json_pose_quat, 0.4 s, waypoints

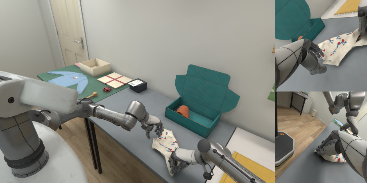R 506 -136 27, -12 16 -98, -15 97 18, 0, tips 18 48 135, 27 55 136, 7 55 137, -12 47 129. L 591 54 53, -1 0 -100, -93 37 1, 43, tips 14 -21 134, 25 -81 135, 7 -80 135, -12 -79 132. Base. Camera 52 -313 724, 63 58 -51, 68 -73 1
{"right": {"position": [0.506, -0.136, 0.027], "rotation": [0.052, 0.082, -0.992, -0.085], "gripper": 0.000, "thumb": [0.018, 0.048, 0.135], "index": [0.027, 0.055, 0.136], "middle": [0.007, 0.055, 0.137], "ring": [-0.012, 0.047, 0.129]}, "left": {"position": [0.591, 0.054, 0.053], "rotation": [0.005, 0.563, -0.826, 0.000], "gripper": 0.043, "thumb": [0.014, -0.021, 0.134], "index": [0.025, -0.081, 0.135], "middle": [0.007, -0.080, 0.135], "ring": [-0.012, -0.079, 0.132]}, "base": [0.000, 0.000, 0.000]}

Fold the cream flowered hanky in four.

{"right": {"thumb": [0.022, 0.083, 0.118], "index": [0.020, 0.035, 0.127], "middle": [0.006, 0.043, 0.130]}, "left": {"position": [0.594, 0.054, 0.020], "rotation": [0.000, 0.624, -0.781, 0.001], "gripper": 0.026, "thumb": [0.014, -0.030, 0.133], "index": [0.025, -0.075, 0.135], "middle": [0.007, -0.077, 0.135]}}
